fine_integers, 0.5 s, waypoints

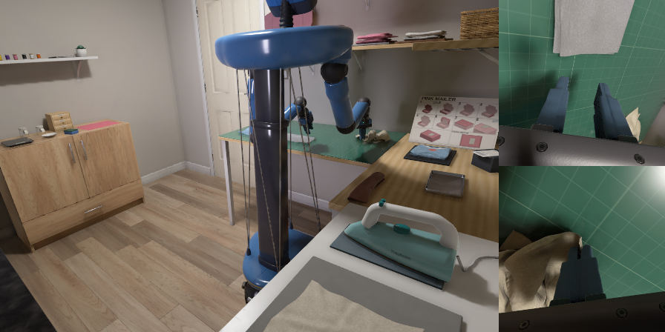R 628 -169 835, 11 0 -99, -70 71 -8, 2. L 423 97 901, 53 2 -85, 85 3 53, 32. Base. Camera -1204 -821 1380, 70 62 -36, 65 -76 -6
62842,-16882,83479,-11496,28135,-637,197,42321,9657,90088,18780,19362,5609,3194,0,0,0

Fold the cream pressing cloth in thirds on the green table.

55197,-15887,84041,-10150,27766,-979,266,42294,9654,90087,18778,19360,5614,3194,18,10,1
